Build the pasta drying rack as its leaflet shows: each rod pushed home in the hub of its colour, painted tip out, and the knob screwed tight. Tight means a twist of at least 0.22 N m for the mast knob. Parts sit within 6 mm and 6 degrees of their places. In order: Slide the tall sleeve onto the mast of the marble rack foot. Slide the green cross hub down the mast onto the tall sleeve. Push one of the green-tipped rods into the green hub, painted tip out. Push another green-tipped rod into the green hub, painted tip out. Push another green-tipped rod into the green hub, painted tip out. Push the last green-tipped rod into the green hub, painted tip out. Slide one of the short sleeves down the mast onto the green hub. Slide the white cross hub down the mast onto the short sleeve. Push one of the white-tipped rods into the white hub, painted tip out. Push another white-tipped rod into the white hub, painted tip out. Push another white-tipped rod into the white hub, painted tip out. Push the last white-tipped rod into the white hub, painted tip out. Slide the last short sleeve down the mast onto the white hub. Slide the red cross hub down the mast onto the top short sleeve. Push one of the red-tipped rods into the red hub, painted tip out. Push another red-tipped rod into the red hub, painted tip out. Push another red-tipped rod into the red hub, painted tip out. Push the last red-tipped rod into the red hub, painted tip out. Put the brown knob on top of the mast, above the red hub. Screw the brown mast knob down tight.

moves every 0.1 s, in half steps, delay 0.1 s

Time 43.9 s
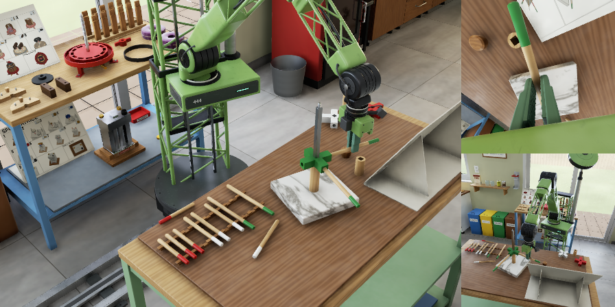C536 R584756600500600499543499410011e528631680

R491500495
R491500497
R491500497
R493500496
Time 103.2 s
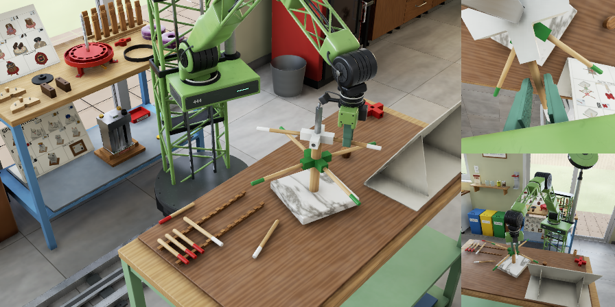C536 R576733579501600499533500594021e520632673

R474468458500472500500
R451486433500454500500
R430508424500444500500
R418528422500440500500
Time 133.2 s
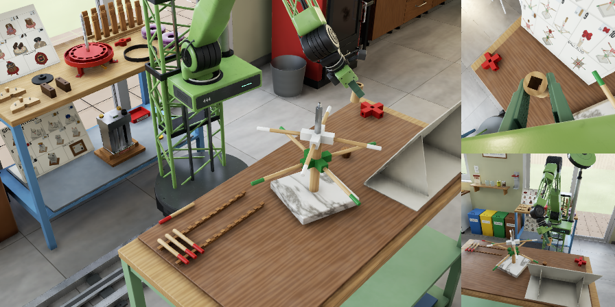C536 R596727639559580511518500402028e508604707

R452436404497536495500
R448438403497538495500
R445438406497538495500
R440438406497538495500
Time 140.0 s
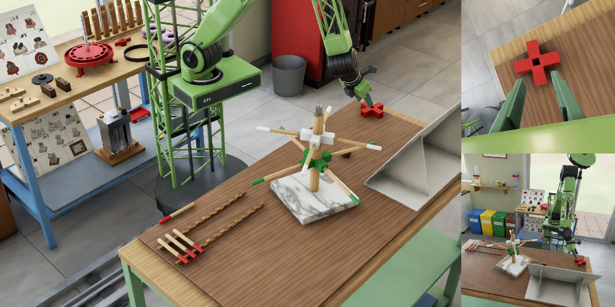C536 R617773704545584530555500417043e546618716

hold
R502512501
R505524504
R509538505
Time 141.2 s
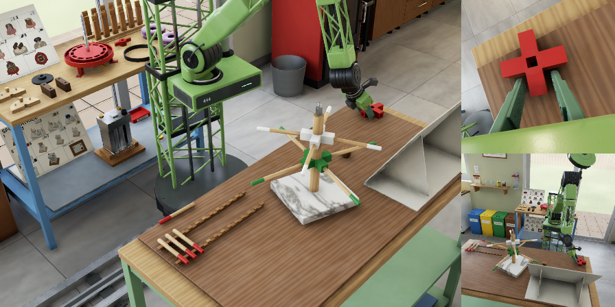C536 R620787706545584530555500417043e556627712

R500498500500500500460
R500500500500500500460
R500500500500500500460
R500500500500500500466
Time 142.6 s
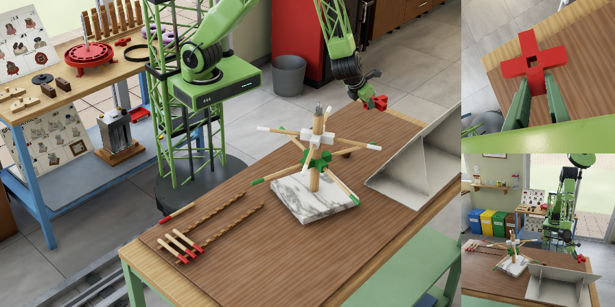C536 R621770696547584528546504411024e544618714

R487412407504530508500
R479414405504532508500
R473418403504534508500
R468422401501534509500
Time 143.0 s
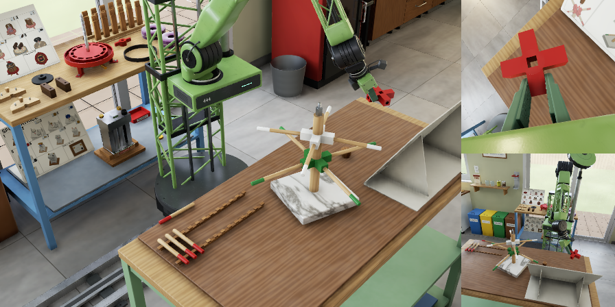C536 R616751675547586520524509403024e531610714

R463424401499536510500
R457426401499538510500
R450428403499538508500
R445428404497540508500
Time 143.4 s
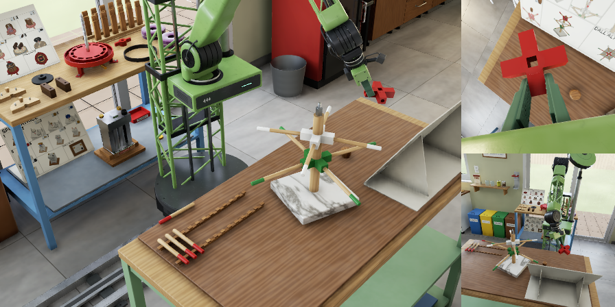C536 R607735654545589507496510401024e519604715

R444430403496542507500
R439432404494542506500
R434434406494542504500
R432434408495542503500
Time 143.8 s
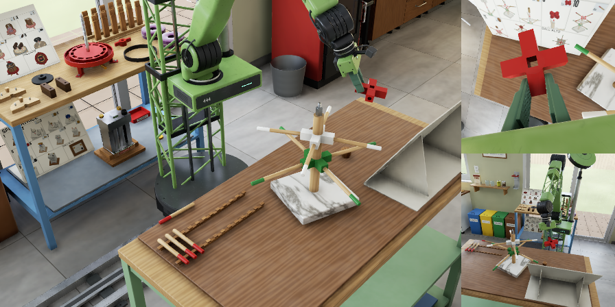C536 R595721635541591493469507405024e511601716

R427436408493544502500
R425438410491546501500
R420436412490546499500
R417440413490546499500
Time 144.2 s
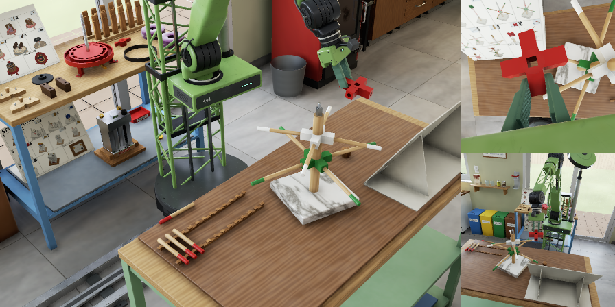C536 R576705613535590473436502423024e499597718

R413448412489546496500
R412456416487546494500
R421476427487540494500
R437500443489532494500
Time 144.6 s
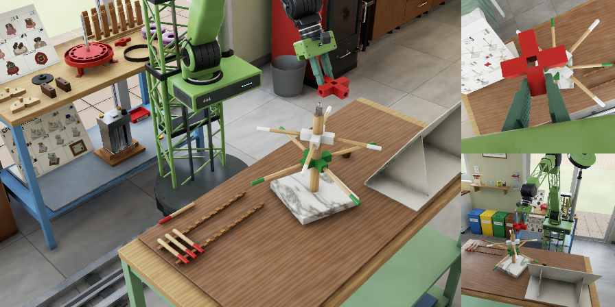C536 R560696597527586458416500445024e494595718

R461518466493520496500
R483524488
R496520499500502500500
R500508500500502500500
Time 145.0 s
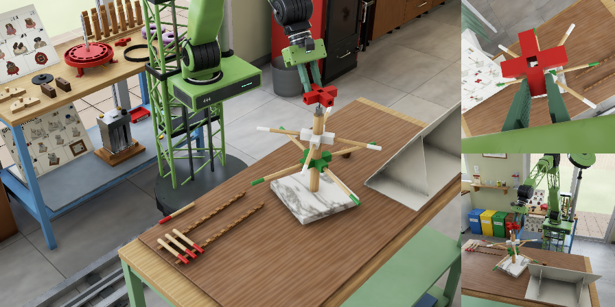C536 R553699591524584451410500456024e491596715

hold
hold
R500510500
R501520498
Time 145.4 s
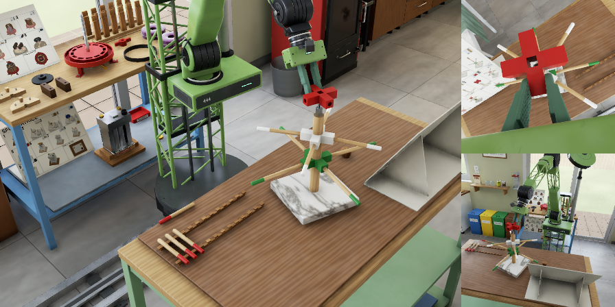C536 R552700591524584451410500457024e492596715

R501526498
R500524500
R499522502
R500524500
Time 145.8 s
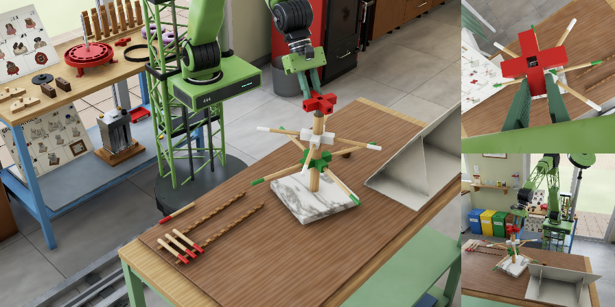C536 R553706591524584451410500457024e493597713

R500524500
R500520500
R500518500
R500514500
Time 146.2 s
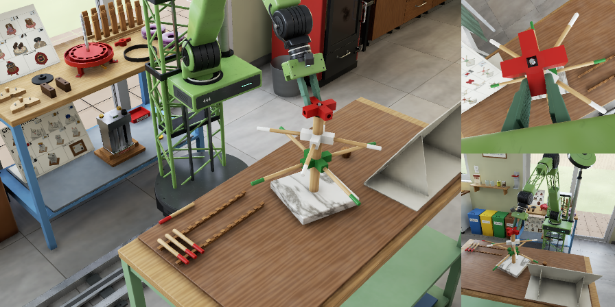C536 R553710591524584451410500457024e494598711

R500508500
hold
hold
hold
R500500500500500500515
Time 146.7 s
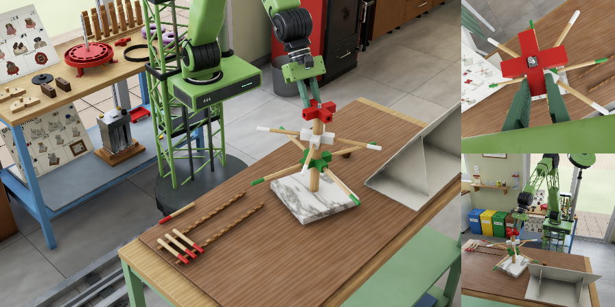C536 R553711591524584451410500457024e494599711

R500500500500500500514
hold
hold
hold
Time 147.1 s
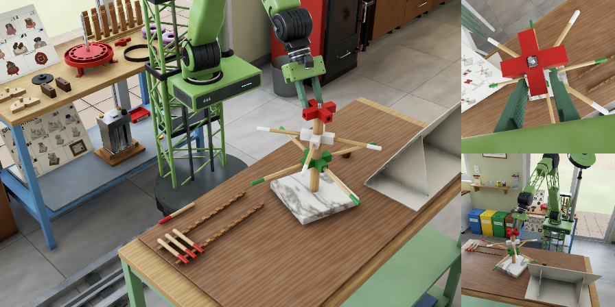C536 R553711591524584451410500457038e494599711

hold
R497494503
R494482511
R487460521
R479440533500502500500
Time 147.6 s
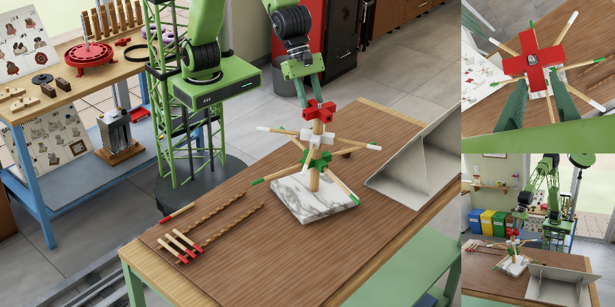C536 R551707593524584451410500457038e492596714

R458456520507512498487
R431502486518528496500
R419552452523536495484
R425574446520536496500
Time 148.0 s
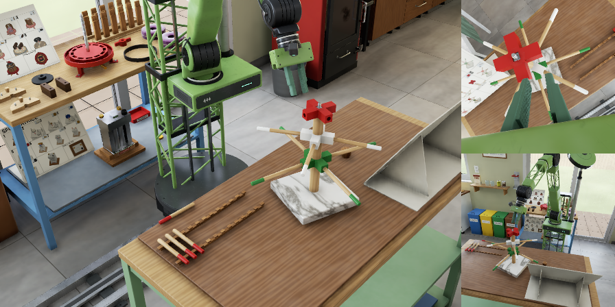C536 R540704593519587455405505470022e488595717

R439574450516530497500
R449566456513522500500
R459548470506514500500
R474530483503506499500
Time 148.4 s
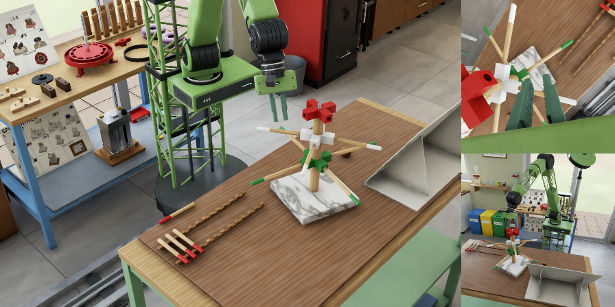C536 R527720582512592462401510491018e487602700

R484514491502502501500
hold
hold
hold
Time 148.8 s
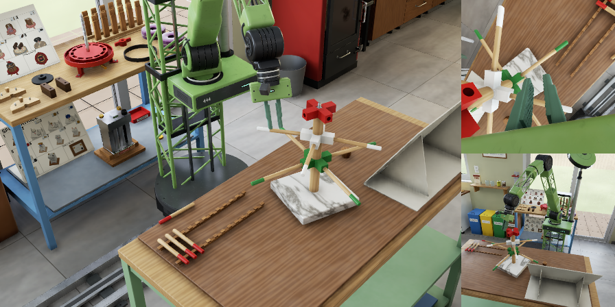C536 R525722581512592463401510492018e486603698

hold
B500500496
R500500500 B500500483
B500500466
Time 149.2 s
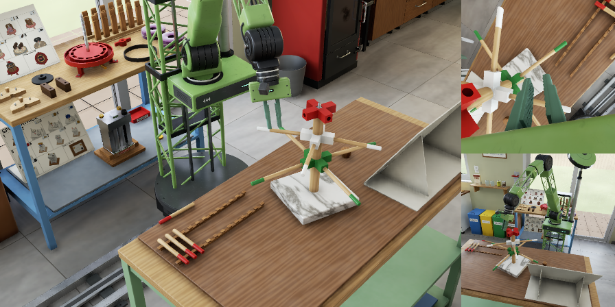C536 R523722580511592463401509493018e486603698

B500500451
B500500440
B500500435
B500500436
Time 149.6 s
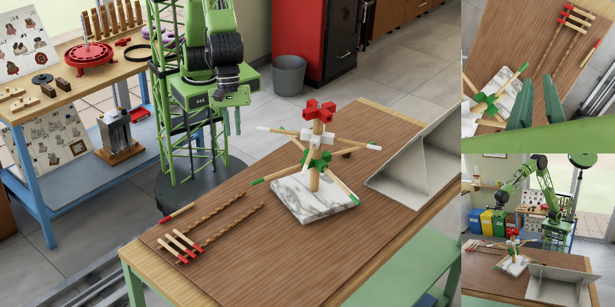C536 R483722571505592461401509511018e468603693

B500500442
B500500453
B500500469
B500500486
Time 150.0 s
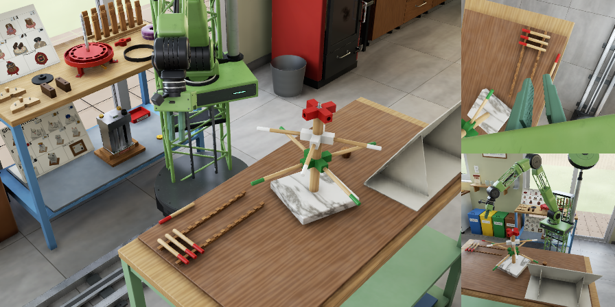C536 R451722568499592461404510525018e453603692

hold
hold
hold
hold
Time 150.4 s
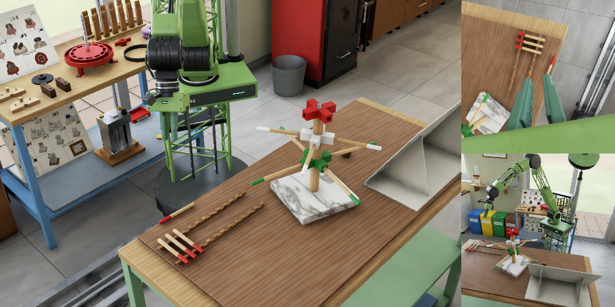C536 R450722568499592461404509525018e453603692

R501516498
R501538498503502499500
R499572496508510496500
R499600496513518494500
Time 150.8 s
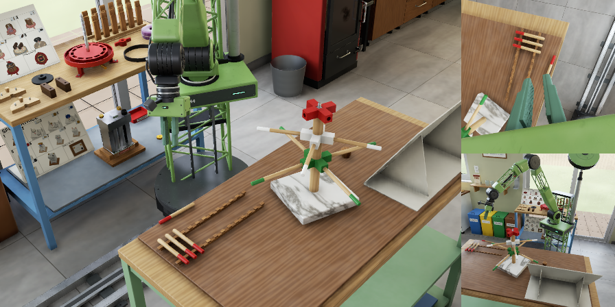C536 R450730568499593463405510529018e453606687

R501622496520528490500
R502628501527538488500
R502628507531546489500
R503626511532548492500
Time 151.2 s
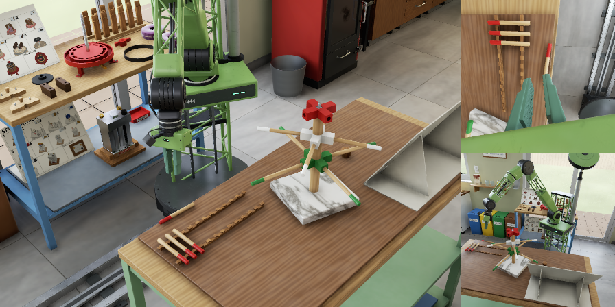C536 R450757568499598482417509555018e452620668

R503608511530542493500
R501588511523532495500
R500560506513520498500
R501536504506510500500
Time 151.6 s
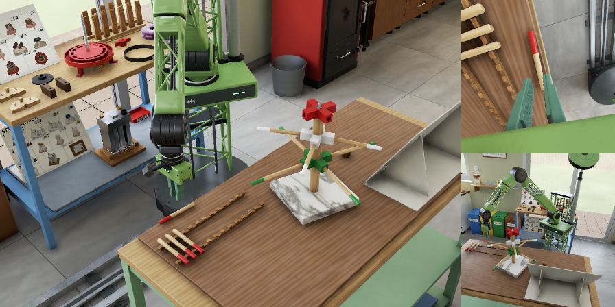C536 R450775570500600498433502574018e452631656

R501516503
hold
R500500500500500500500
hold
R500502500
R500514500
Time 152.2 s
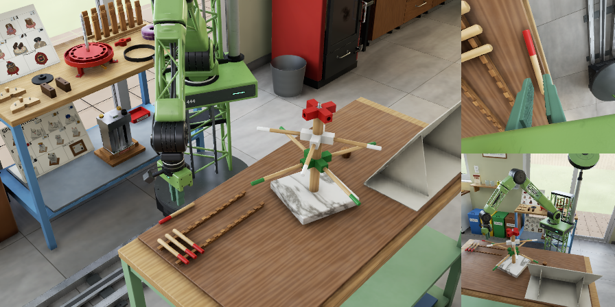C536 R451779570500600500435500576018e452635653

R500530500
R502540501
R502542501
R502536501
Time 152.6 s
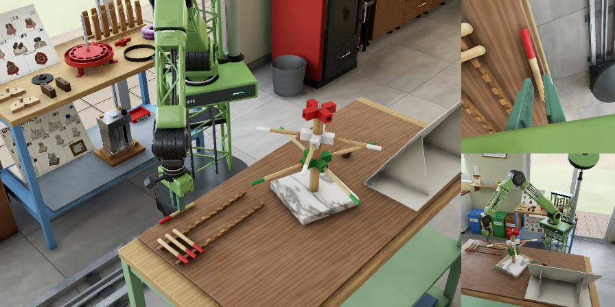C536 R451785570500600500435500576018e452637650

R500526500
hold
hold
R500500500500500500482
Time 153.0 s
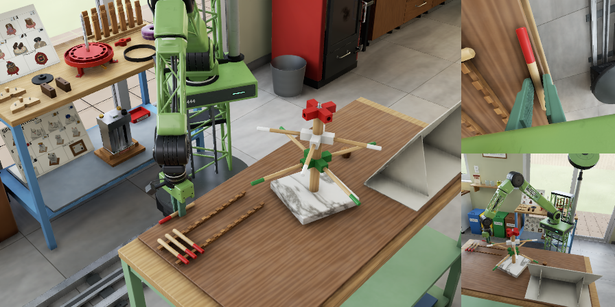C536 R451790570500600500435500576018e452640647

hold
hold
hold
hold
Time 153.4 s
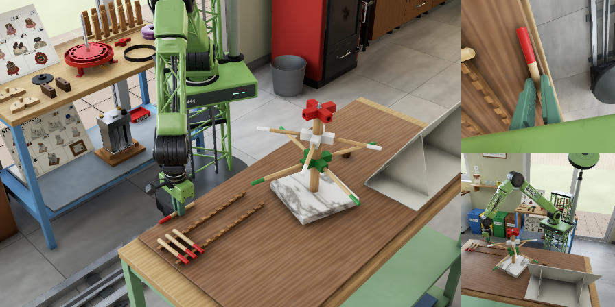C536 R451790570500600500435500576011e452640647

hold
R500484500
R504464501
R525436508500502500500
R549416516500506500500
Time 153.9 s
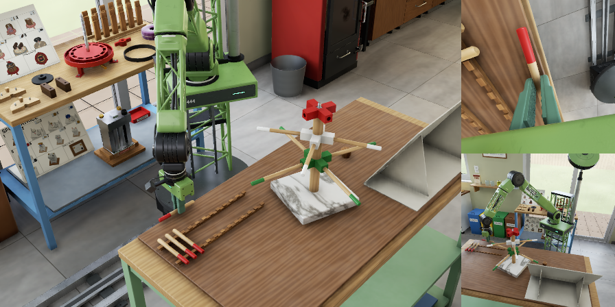C536 R452785571500600500435500576011e454636651

R569406521500508500500
R580404518500508500500
R587406512502508501500
R590406509502510501500
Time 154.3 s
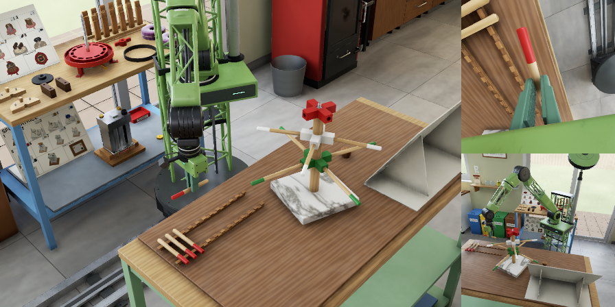C536 R467764575500600499439500579011e463624663

R593410506501510498500
R594410504501510498500
R595412500500510500500
R596414496500508500500
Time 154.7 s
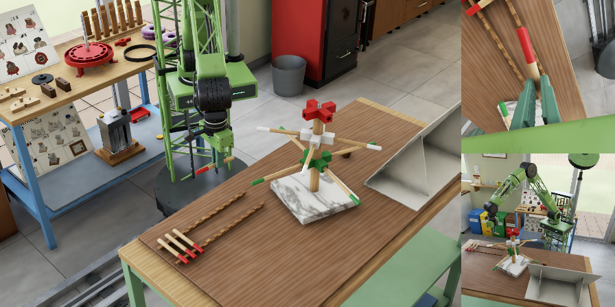C536 R485747576500600500445500583011e471619670

R596414496500508500500
R597416494500510500500
R601418494500510500500
R599424493501508498500
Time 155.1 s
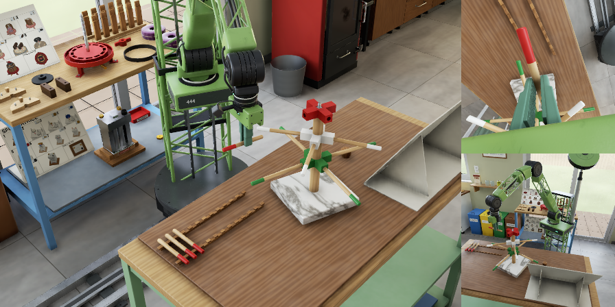C536 R509725575499600500452500588011e483616677

R590438496501506498500
R577454498500506500500
R555474499
R534492501
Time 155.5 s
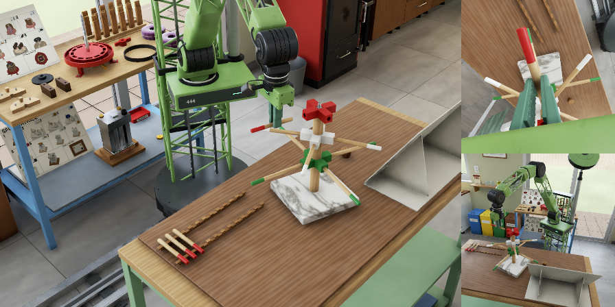C536 R527713574499600500456500590011e491617678

R514500503
R506502502
hold
hold
